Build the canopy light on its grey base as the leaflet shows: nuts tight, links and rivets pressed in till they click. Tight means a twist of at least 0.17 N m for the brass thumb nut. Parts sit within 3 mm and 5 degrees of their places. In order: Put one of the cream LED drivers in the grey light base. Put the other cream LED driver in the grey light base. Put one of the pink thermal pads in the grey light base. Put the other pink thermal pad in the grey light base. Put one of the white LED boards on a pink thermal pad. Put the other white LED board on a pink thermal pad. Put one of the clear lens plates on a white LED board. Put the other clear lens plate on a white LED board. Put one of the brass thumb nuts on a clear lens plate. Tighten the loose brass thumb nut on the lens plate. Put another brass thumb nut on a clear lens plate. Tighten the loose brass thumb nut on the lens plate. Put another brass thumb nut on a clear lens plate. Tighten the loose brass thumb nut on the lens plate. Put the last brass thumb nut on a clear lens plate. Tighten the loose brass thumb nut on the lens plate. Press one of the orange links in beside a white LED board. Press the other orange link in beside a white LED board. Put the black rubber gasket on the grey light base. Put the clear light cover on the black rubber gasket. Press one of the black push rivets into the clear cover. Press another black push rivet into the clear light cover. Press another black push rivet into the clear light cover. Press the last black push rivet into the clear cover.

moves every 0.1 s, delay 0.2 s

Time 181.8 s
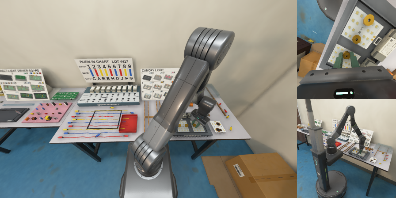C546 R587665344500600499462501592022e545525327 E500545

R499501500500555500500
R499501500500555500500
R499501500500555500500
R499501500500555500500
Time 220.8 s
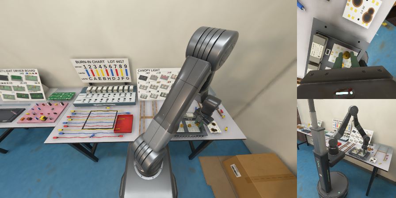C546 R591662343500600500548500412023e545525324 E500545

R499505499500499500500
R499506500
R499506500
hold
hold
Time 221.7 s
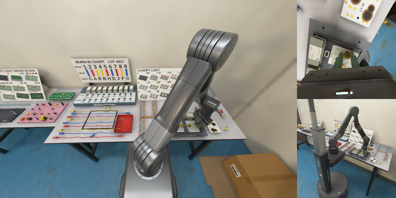C546 R591664343500600500515500401023e547526326 E500545

R499500500500554500500
R499500500500554500500
R499500500500554500500
R499500500500554500500
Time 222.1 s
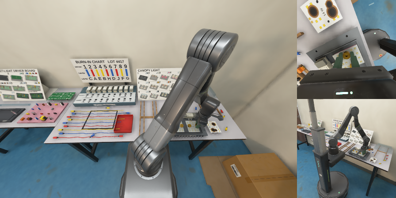C546 R591664343500600500446500416023e547526326 E500545

R500500500500554500500
R500500500500554500500
R500500500500554500500
R500500500500554500500
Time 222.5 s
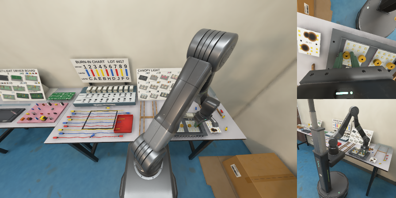C546 R591664343500600500401500484023e547526326 E500545

R500500500500554500500
R500500500500555500500
R500500500500555500500
R500500500500554500500
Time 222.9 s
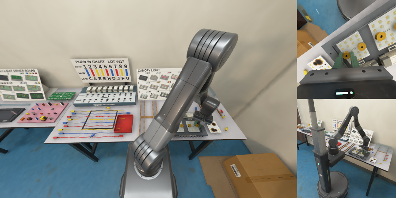C546 R591664343500600500422500563023e547526326 E500545

R500500500500554499500
R500500500500554499500
R500500499500554500500
R500500499500554500500
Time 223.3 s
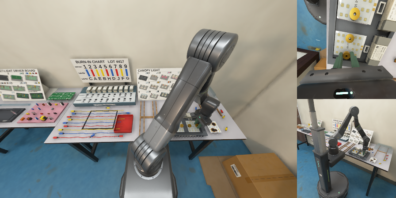C546 R591664343500600500495500600023e547526326 E500545

R500500499500554500500
R499500500500554500490
R499500500500554500500
R499500500500554500500
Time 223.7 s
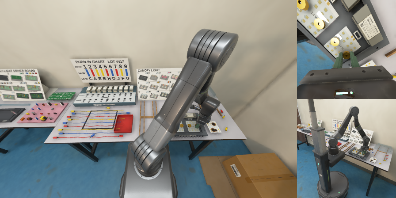C546 R591665343500600500570500571022e547526326 E500545

R499500500500554500500
R499500500500555500500
R500500500500555500500
R500500500500550500510
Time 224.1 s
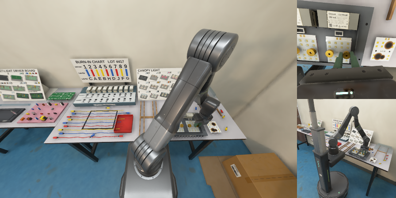C546 R591665343500600500599500484022e547526326 E500545

R500500500500531500509
hold
hold
hold
